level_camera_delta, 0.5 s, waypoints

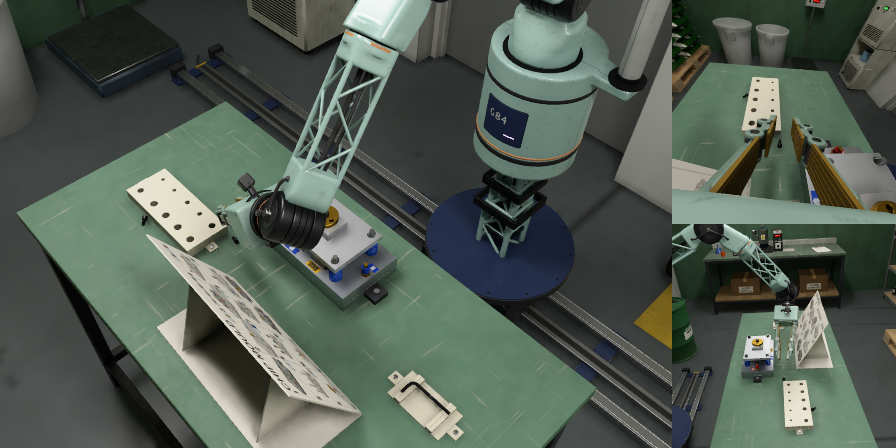R -228 1062 986, -43 62 66, 83 -1 56, 31. Base. Camera 1198, -1 75 66, 100 1 0

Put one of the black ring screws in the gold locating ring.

R498568502500498501500 B500500500
